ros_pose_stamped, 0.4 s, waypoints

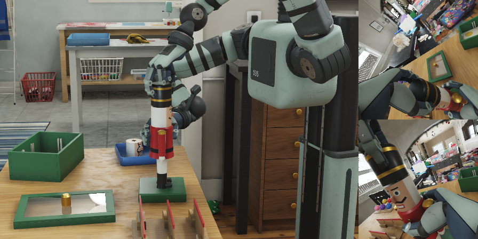R 463 100 158, 26 93 -25, 96 -27 1, 50, tips 12 8 105, 17 70 105, 4 71 106, -11 72 102. L 462 99 272, -1 1 -100, -93 -37 1, 45, tips 13 -11 105, 20 -69 105, 4 -68 105, -8 -34 52. Base. Camera 839 1337 530, -31 -92 -25, -95 32 0
right_pose: {position: {x: 0.4632, y: 0.0998, z: 0.1575}, orientation: {x: -0.627, y: -0.482, z: -0.489, w: 0.367}}
right_gripper: {position: 0.0502}
right_thumb: {thumb_x: 0.0125, thumb_y: 0.0080, thumb_z: 0.1047}
right_index: {index_x: 0.0171, index_y: 0.0703, index_z: 0.1053}
right_middle: {middle_x: 0.0035, middle_y: 0.0712, middle_z: 0.1056}
right_ring: {ring_x: -0.0114, ring_y: 0.0716, ring_z: 0.1019}
left_pose: {position: {x: 0.4618, y: 0.0988, z: 0.2717}, orientation: {x: -0.828, y: 0.560, z: 0.007, w: 0.000}}
left_gripper: {position: 0.0452}
left_thumb: {thumb_x: 0.0133, thumb_y: -0.0107, thumb_z: 0.1048}
left_index: {index_x: 0.0201, index_y: -0.0689, index_z: 0.1053}
left_middle: {middle_x: 0.0045, middle_y: -0.0682, middle_z: 0.1054}
left_ring: {ring_x: -0.0083, ring_y: -0.0340, ring_z: 0.0518}
base: {forward: 0.0000, left: 0.0000, turn_left: 0.000}

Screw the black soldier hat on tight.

right_pose: {position: {x: 0.4632, y: 0.1005, z: 0.1574}, orientation: {x: -0.628, y: -0.482, z: -0.488, w: 0.368}}
right_gripper: {position: 0.0364}
right_thumb: {thumb_x: 0.0148, thumb_y: 0.0395, thumb_z: 0.0977}
right_index: {index_x: 0.0167, index_y: 0.0516, index_z: 0.1025}
right_middle: {middle_x: 0.0040, middle_y: 0.0602, middle_z: 0.1041}
right_ring: {ring_x: -0.0105, ring_y: 0.0674, ring_z: 0.1023}
left_pose: {position: {x: 0.4616, y: 0.0985, z: 0.2717}, orientation: {x: -0.495, y: 0.869, z: 0.005, w: -0.003}}
left_gripper: {position: 0.0301}
left_thumb: {thumb_x: 0.0143, thumb_y: -0.0307, thumb_z: 0.1007}
left_index: {index_x: 0.0191, index_y: -0.0585, index_z: 0.1044}
left_middle: {middle_x: 0.0047, middle_y: -0.0569, middle_z: 0.1032}
left_ring: {ring_x: -0.0083, ring_y: -0.0340, ring_z: 0.0495}
base: {forward: -0.0002, left: -0.0002, turn_left: 0.000}
